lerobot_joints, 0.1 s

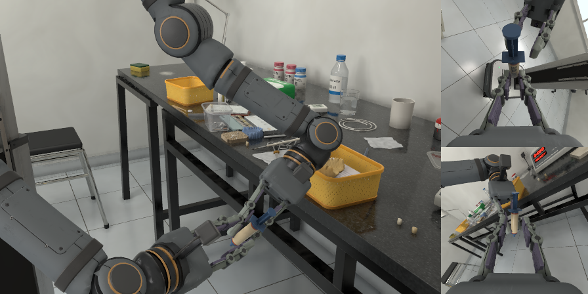R joints -6 -4 60 94 -65 -87, 396 23 66, 38 91 -13, 67 -37 -64, 32. L joints 27 1 33 41 -97 -84, 391 83 34, -47 -65 -60, -77 -3 63, 15. Torso joints 868. Camera 566 -538 440, -30 88 -36, 95 32 -1
{"right_j1.pos": -6.5, "right_j2.pos": -3.8, "right_j3.pos": 60.1, "right_j4.pos": 94.2, "right_j5.pos": -65.4, "right_j6.pos": -86.7, "right_grip.pos": 30, "left_j1.pos": 27.2, "left_j2.pos": 1.5, "left_j3.pos": 32.6, "left_j4.pos": 41.4, "left_j5.pos": -96.6, "left_j6.pos": -83.8, "left_grip.pos": 14, "t1.pos": 867.8}

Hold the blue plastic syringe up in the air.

{"right_j1.pos": -4.0, "right_j2.pos": -6.0, "right_j3.pos": 56.5, "right_j4.pos": 92.9, "right_j5.pos": -64.1, "right_j6.pos": -88.0, "right_grip.pos": 28, "left_j1.pos": 27.1, "left_j2.pos": 1.5, "left_j3.pos": 32.9, "left_j4.pos": 41.5, "left_j5.pos": -96.7, "left_j6.pos": -83.7, "left_grip.pos": 0, "t1.pos": 867.7}
